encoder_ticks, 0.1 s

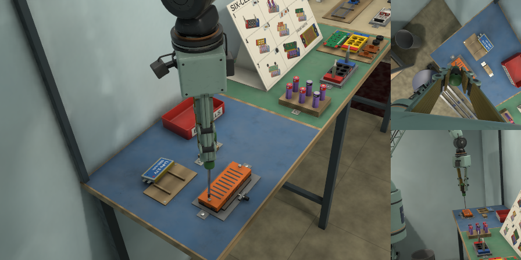R joints -11 31 128 0 21 -34, 604 108 201, 0 0 -100, 70 -71 0, 30. Torso joints 220. Base. Camera 186 601 771, 52 -58 -63, -78 -61 -8
1928,2400,3506,2053,2284,1658,30,220,0,0,2048

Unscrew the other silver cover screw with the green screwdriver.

1926,2401,3503,2051,2288,1888,0,220,0,0,2048
